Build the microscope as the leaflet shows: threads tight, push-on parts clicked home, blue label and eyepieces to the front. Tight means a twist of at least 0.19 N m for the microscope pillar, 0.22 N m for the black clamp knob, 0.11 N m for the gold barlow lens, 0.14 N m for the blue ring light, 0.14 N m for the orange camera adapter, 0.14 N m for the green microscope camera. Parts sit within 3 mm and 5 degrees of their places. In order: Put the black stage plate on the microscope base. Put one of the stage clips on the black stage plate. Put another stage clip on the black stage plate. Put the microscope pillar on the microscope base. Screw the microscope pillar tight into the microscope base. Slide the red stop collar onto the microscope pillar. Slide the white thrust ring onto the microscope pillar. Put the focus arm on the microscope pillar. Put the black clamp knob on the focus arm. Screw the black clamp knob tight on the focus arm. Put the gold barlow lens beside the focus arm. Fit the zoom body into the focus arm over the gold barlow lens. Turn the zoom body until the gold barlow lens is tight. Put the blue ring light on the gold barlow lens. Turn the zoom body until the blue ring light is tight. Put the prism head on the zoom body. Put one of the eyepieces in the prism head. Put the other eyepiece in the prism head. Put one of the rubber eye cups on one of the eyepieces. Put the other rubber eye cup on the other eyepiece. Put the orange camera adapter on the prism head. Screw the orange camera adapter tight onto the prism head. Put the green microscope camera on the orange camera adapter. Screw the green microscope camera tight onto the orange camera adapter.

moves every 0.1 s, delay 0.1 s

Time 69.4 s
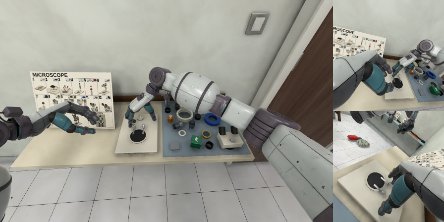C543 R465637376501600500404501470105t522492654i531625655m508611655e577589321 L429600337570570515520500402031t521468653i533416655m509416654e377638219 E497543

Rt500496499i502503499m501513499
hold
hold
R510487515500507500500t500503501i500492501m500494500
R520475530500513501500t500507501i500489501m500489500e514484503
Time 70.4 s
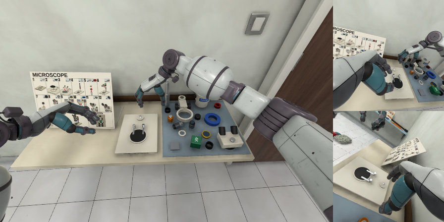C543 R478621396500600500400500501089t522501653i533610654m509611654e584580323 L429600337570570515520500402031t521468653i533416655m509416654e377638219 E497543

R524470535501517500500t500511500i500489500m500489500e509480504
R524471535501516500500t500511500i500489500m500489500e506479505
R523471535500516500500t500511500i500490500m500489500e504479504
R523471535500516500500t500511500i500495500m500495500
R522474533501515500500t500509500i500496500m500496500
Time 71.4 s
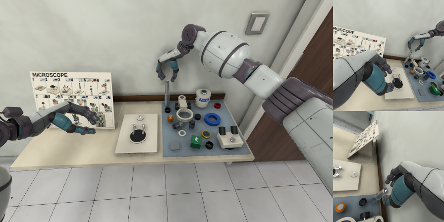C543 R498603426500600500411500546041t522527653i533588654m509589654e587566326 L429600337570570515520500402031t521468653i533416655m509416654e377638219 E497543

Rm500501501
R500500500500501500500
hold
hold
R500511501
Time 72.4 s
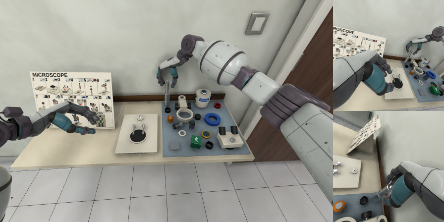C543 R498614426500600500411500546044t521526653i533590655m509590655e586570325 L429600337570570515520500402031t521468653i533416655m509416654e377639219 E497543

hold
R499502500
hold
hold
hold
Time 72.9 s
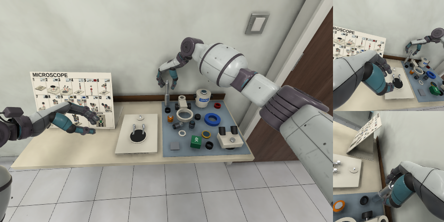C543 R498615426500600500411500546044t521526653i533590655m509590655e586571325 L429600337570570515520500402031t521468653i533416655m509416654e377639219 E497543

Rt500502500i500497500m500498500
Rt500505500i500494500m500495500
Rt500505500i500494500m500495500
Rt500505500i500494500m500495500
Rt500504500i500494500m500495500
Rt500504500i500494500m500495500
Rt500504500i500494500m500495500
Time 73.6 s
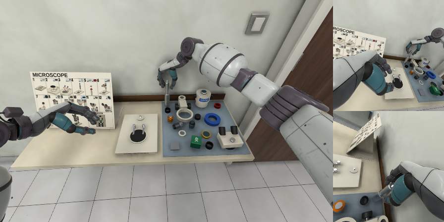C543 R498615426500600500411500546029t522532653i533581655m509583655e586571325 L429600337570570515520500402031t521468653i533416655m509416654e377639219 E497543

Rt500504500i500494500m500495500
Rt500505500i500498500m500495500
Rt500505500m500494500
Rt500499500i500500499m500494500
Rt500506498i499494498m500497498
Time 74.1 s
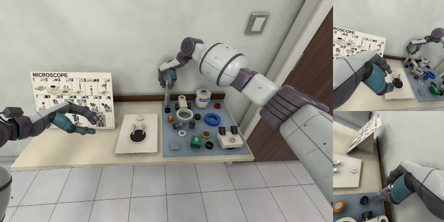C543 R498615426500600500411500546018t522537654i534576655m509576655e586571325 L429600337570570515520500402031t521468653i533416655m509416654e377639219 E497543

R501500500t501518495i498488497m500493496
R501499500t502526492i498487496m499491495
R500498500t502524492
R500495500t503526491i498486495m499489495
R500490500t503528490i497484495m500488495
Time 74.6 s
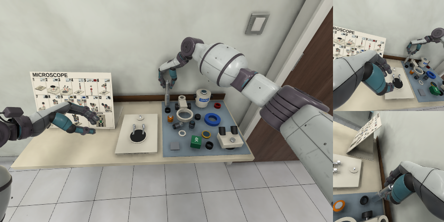C543 R498615426500600500411500546014t521539653i534574655m508574654e586571325 L429600337570570515520500402031t521468653i533416655m509416654e377639219 E497543

R500480500t504531489i497483494m500487494
R500474499t504532487i497482493m499486493
R500479499
R500490499t504532488
R500497500
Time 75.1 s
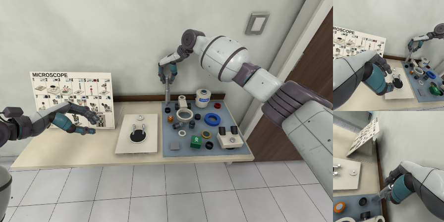C543 R498607426500600500411500546013t521540653i535574655m508573654e587568326 L429600337570570515520500402031t521468653i533416655m509416654e377639219 E497543

hold
hold
hold
hold
hold
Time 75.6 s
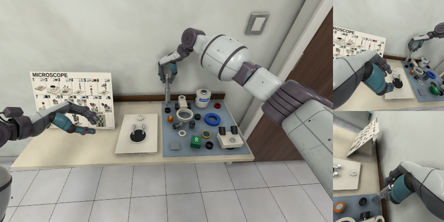C543 R498607426500600500411500546013t521540653i535574655m508573654e587567326 L429600337570570515520500402031t521468653i533416655m509416654e377639219 E497543

R490489492500493500500
R481479485500485500500
R476474481500482500500
R476477480499483500500
R475480480499483501500e485490506
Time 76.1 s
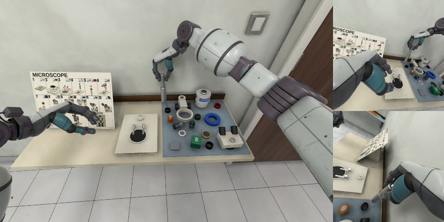C543 R491599420500600500404500528012t521540653i535574655m508573654e583565328 L429600337570570515520500402031t521468653i533416655m509416654e377638219 E497543

R474485479499483501500
R473491478499483500500t506531488i495482493
R471494477499483501500
R471498477499483501500
R471502477499483500500
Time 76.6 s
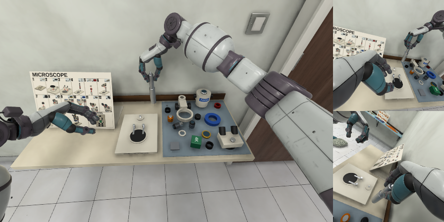C543 R476594408498600499400498496013t521540653i534574655m508573654e574563330 L429599337570570515520500402031t521468653i533416655m509416654e377638219 E497543

R472505477499483500500
R472507477499483500500e476501503
R474510479499484501500e477502502
R478513482499486501500e479505501
R486517489499492500500e486508499
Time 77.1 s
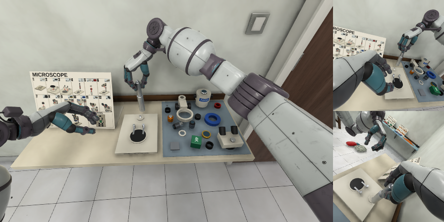C543 R462599396498600498406497466013t522540653i534574655m508573654e562565332 L429600337570570515520500402031t521468653i533416655m509416654e377638219 E497543

R495518496e494508499
R500511500e499505499
R501503500500500500500e500502499
hold
R500498499t504531488i497480492m500487494
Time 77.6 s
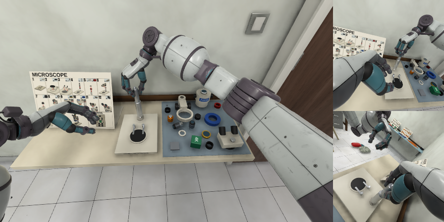C543 R459605394498600497408497462013t522540653i534574655m508573654e558568331 L429599337570570515520500402031t521468653i533416655m509416654e377638219 E497543

hold
hold
R501501500500500501500
R501503499
R501503499
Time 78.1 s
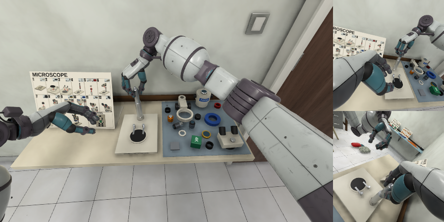C543 R459606394498600497408497462012t521540653i536573655m508573654e558569331 L429599337570570515520500402031t521468653i533416655m509416654e377638219 E497543

R500502500
R500502500
R500503499
R500503500
hold
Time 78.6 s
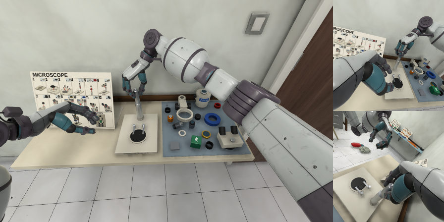C543 R459607394498600497408497462012t521540653i536573655m508573654e558570331 L429599337570570515520500402031t521468653i533416655m509416654e377638219 E497543

hold
hold
R500500501
R499498502
R499497502t506531488
R500496501
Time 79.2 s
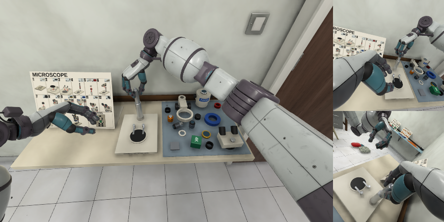C543 R459607395498600497408497462012t521540653i536573655m508573654e558569331 L429599337570570515520500402031t521468653i533416655m509416654e377638219 E497543

R500496500
hold
hold
hold
R501498499501500501500
